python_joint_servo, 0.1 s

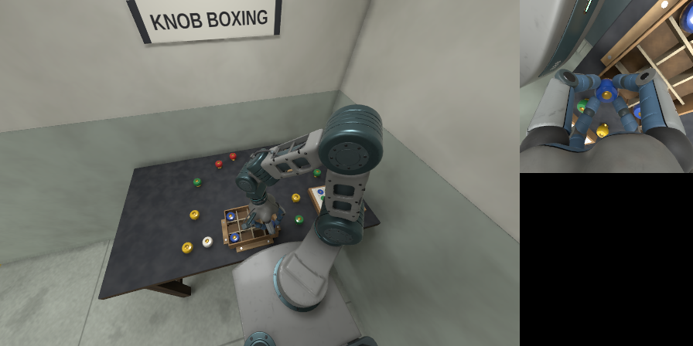R joints 58 -107 8 134 -3 56 55, 268 18 87, -22 -21 -95, 97 -8 -21, 34, tips 0 -25 158, 26 0 157, 0 28 158, -27 0 158. Torso joints 573. Base. Camera 13 140 740, 61 -19 -77, -30 -95 0
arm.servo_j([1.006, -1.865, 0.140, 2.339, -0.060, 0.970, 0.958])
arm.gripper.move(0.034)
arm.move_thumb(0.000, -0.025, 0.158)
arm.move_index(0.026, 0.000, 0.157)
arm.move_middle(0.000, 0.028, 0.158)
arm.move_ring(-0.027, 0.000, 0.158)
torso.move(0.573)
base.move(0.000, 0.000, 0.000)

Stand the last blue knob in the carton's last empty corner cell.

arm.servo_j([1.005, -1.858, 0.154, 2.337, -0.066, 0.960, 0.960])
arm.gripper.move(0.019)
arm.move_thumb(0.000, -0.012, 0.152)
arm.move_index(0.009, 0.000, 0.150)
arm.move_middle(0.000, 0.008, 0.149)
arm.move_ring(-0.008, 0.000, 0.149)
